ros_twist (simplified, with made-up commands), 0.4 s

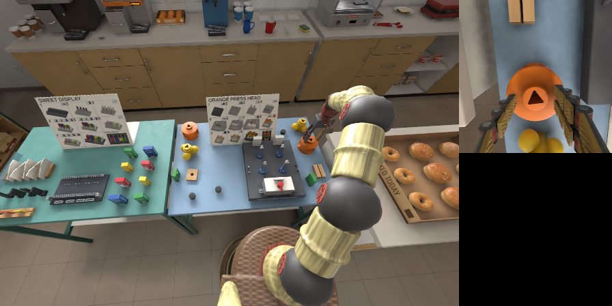R 706 -256 101, 0 0 -100, -13 99 0, 62. Base. Camera 50 192 934, 53 3 -85, 6 -100 0

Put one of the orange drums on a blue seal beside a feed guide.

twist: {linear: {x: -0.002, y: 0.001, z: -0.021}, angular: {x: -0.01, y: -0.01, z: 0.02}}
gripper: {position: 0.062}
cmd_vel: {linear: {x: 0.000, y: 0.000}, angular: {z: 0.000}}
